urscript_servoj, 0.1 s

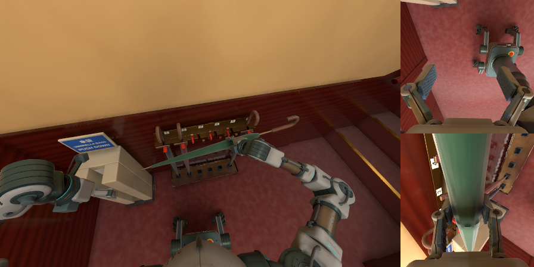R joints 76 58 -56 128 56 -77 -43, 553 -199 821, 60 22 -77, -74 -22 -64, 42. L joints 123 78 -68 133 -58 115 -117, 318 323 958, 0 0 -100, 0 -100 0, 96. Torso joints 165. Base. Head -6 56. Camera 218 -6 1446, 55 -5 -83, -10 -100 0
servoj([1.3321, 1.0149, -0.9839, 2.2316, 0.9808, -1.3372, -0.7580]) # right
rq_move(144) # right
servoj([2.1426, 1.3549, -1.1869, 2.3240, -1.0147, 2.0037, -2.0341]) # left
rq_move(0) # left
set_torso([0.165])
set_base([0.000, 0.000, 0.0000])
set_head([-0.0980, 0.9804])

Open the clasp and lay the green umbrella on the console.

servoj([1.3701, 1.0066, -0.9334, 2.1601, 1.1683, -1.3668, -0.7603]) # right
rq_move(169) # right
set_base([0.000, 0.000, -0.0001])
